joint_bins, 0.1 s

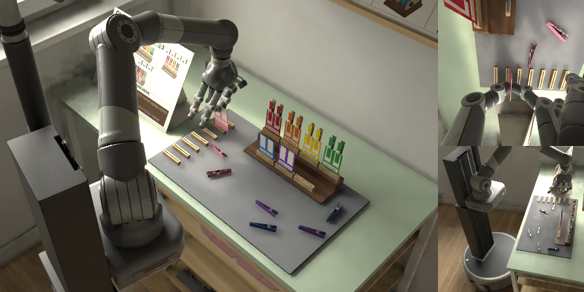R joints -71 53 -54 87 26 75 154, 552 375 142, 0 1 -100, -98 -21 0, 0, tips 0 -11 175, 30 112 167, 0 9 177, -30 107 171. Torso joints 731. Base. Camera -231 -852 1361, 38 61 -69, 84 -54 0

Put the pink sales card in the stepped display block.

129 120 126 142 131 121 119 0 128 128 128 128 126 129 128 128 128 128 128 128 127 128 128 128
